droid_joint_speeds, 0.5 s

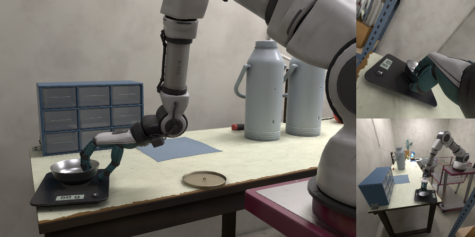R joints 77 53 -7 111 114 61 -161, 530 -666 44, 42 -18 -89, 82 -34 46, 23, tips 15 28 124, 21 66 125, 4 65 125, -13 66 122. Camera 684 160 326, -42 -89 -17, -91 42 0

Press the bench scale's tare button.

[-0.13, -0.27, -0.10, 0.11, -0.21, -0.31, 0.29, 0.77, 0.000, 0.000, 0.000, 0.000, 0.000, 0.000, 0.000, 0.000, 0.000, 0.000, 0.000, 0.000]
